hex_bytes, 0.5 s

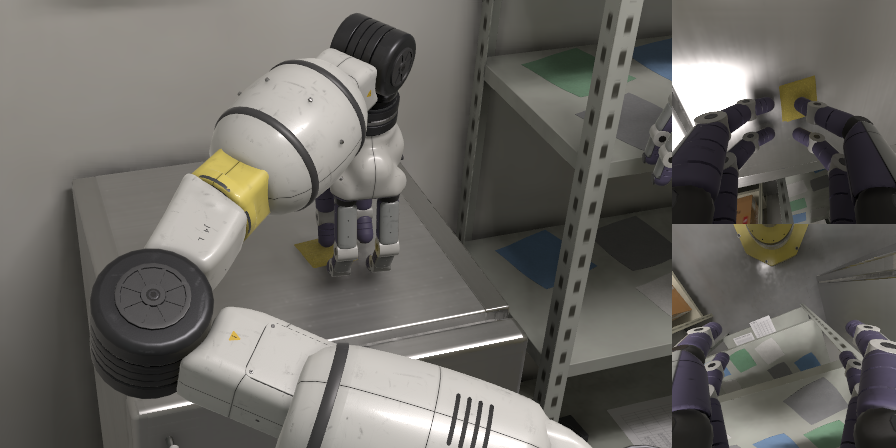R 596 736 1298, 0 100 0, -100 0 3, 202, tips 29 -117 235, 29 116 235, -29 116 235, -29 -116 235. L 51 887 1286, -4 98 17, -22 -17 96, 32, tips 30 29 235, 29 -28 234, -29 -29 235, -29 29 235. Camera 1768, 2 55 83, 100 -3 0

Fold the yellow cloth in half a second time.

8018008008008008000008008008008008008008008008008008008007F181174086E80380489E8009B28018006498018006498018009B6801
